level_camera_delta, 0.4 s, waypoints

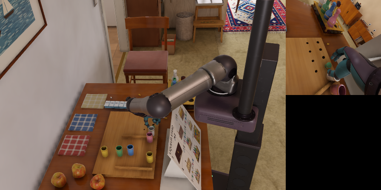R -22 1134 1208, 0 100 0, 83 0 56, 38, tips 15 20 124, 24 73 125, 6 73 126, -10 40 66, -21 39 60. Base. Camera 1200, -4 61 79, 100 7 0

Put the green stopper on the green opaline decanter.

R500500502500500500499t500501500i500500500m500500500r500500500l500500500 B500500500
